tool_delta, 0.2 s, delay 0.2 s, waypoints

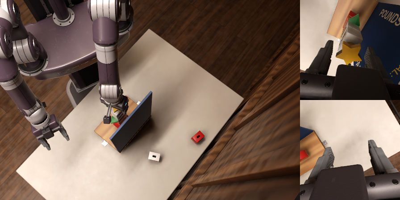R -358 1218 201, 23 88 -42, -88 0 -47, 71. L -120 1187 337, 1 100 1, 92 0 -39, 65. Base. Camera 1487, 1 96 30, 100 -1 0

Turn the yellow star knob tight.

R500500500 L500500501500500500474 B500500500
